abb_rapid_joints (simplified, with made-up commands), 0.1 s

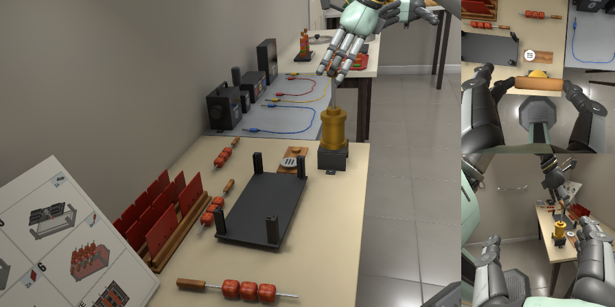R joints -20 57 52 132 -63 50 157, 365 -245 314, 22 96 -16, 97 -22 2, 126, tips 0 -75 145, 23 74 147, 0 74 147, -23 74 147. L joints 132 15 -107 109 -70 9 -92, 549 8 272, 46 -5 -89, -11 -99 0, 76, tips 0 50 145, 23 -78 145, 0 -44 147, -23 -78 145. Torso joints 716. Base. Camera 544 911 515, 27 -85 -46, -96 -25 -12
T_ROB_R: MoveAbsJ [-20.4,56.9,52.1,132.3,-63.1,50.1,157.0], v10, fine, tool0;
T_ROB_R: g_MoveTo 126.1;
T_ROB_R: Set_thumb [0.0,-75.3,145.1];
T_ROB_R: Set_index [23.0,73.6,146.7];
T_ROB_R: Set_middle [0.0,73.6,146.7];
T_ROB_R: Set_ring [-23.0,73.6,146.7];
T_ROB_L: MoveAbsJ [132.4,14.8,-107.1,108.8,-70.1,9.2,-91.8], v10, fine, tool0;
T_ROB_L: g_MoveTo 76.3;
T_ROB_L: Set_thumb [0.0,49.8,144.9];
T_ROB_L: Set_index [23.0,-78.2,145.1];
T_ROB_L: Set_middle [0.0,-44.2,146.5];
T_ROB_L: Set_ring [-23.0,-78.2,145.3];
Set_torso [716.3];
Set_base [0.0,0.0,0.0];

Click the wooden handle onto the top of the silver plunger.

T_ROB_R: MoveAbsJ [-20.5,56.9,52.0,132.3,-63.0,50.0,156.9], v10, fine, tool0;
T_ROB_L: MoveAbsJ [131.4,14.7,-107.5,109.4,-69.6,7.8,-91.1], v40, fine, tool0;
T_ROB_L: g_MoveTo 61.2;
T_ROB_L: Set_thumb [0.0,2.7,131.9];
T_ROB_L: Set_index [23.0,-78.3,145.2];
T_ROB_L: Set_middle [0.0,20.2,116.0];
T_ROB_L: Set_ring [-23.0,-78.1,145.3];
